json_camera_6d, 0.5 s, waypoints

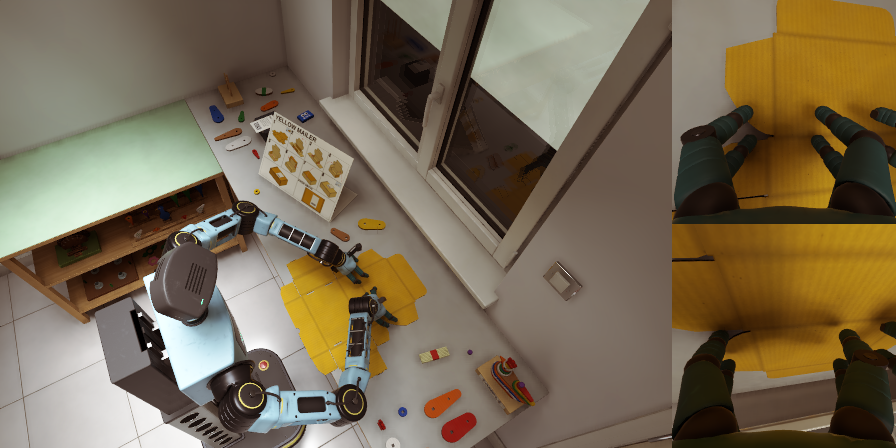R 161 298 1508, 37 17 91, -52 -78 35, 112, tips 19 -66 132, 19 66 131, -19 66 131, -19 -66 131. L 81 177 1593, 51 38 77, 44 65 -61, 64, tips 19 40 131, 19 -40 131, -19 -39 131, -19 40 131. Base. Camera 2197, 0 -56 -83
{"right": {"position": [0.161, 0.298, 1.508], "rotation": [-0.774, 0.602, 0.195, -0.517, -0.779, 0.353], "gripper": 0.112, "thumb": [0.019, -0.066, 0.132], "index": [0.019, 0.066, 0.131], "middle": [-0.019, 0.066, 0.131], "ring": [-0.019, -0.066, 0.131]}, "left": {"position": [0.081, 0.177, 1.593], "rotation": [0.737, -0.656, -0.166, 0.444, 0.654, -0.613], "gripper": 0.064, "thumb": [0.019, 0.040, 0.131], "index": [0.019, -0.040, 0.131], "middle": [-0.019, -0.039, 0.131], "ring": [-0.019, 0.040, 0.131]}, "base": [0.000, 0.000, 0.000]}

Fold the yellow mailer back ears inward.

{"right": {"position": [0.100, 0.327, 1.490], "rotation": [-0.781, 0.594, 0.195, -0.509, -0.785, 0.352], "gripper": 0.112, "thumb": [0.019, -0.066, 0.131], "index": [0.019, 0.066, 0.131], "middle": [-0.019, 0.066, 0.131], "ring": [-0.019, -0.066, 0.131]}, "left": {"position": [0.021, 0.207, 1.576], "rotation": [0.740, -0.656, -0.150, 0.445, 0.644, -0.623], "gripper": 0.063, "thumb": [0.019, 0.040, 0.131], "index": [0.019, -0.040, 0.132], "middle": [-0.019, -0.041, 0.132], "ring": [-0.019, 0.040, 0.132]}, "base": [0.000, 0.000, 0.000]}
